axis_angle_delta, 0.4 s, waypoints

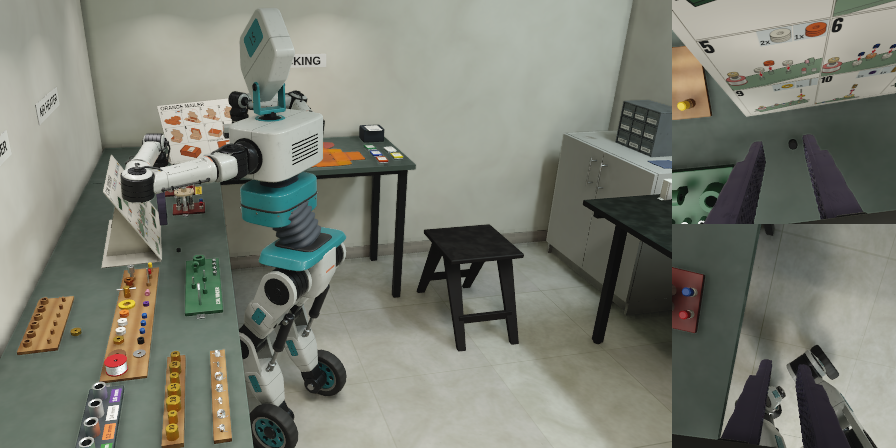R 334 -182 182, 0 0 -100, -71 -71 0, 26. L 314 290 130, 0 0 -100, 68 -73 0, 40. Base. Camera -1047 1640 899, 43 -81 -39, -88 -47 1

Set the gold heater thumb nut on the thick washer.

right position: 0.0 0.0 0.0; rotation: -0.92 -0.38 -0.05 0.1
left position: -7.2 12.7 1.0; rotation: -0.01 0.02 1.00 23.0
base: 0.0 0.0 0.0
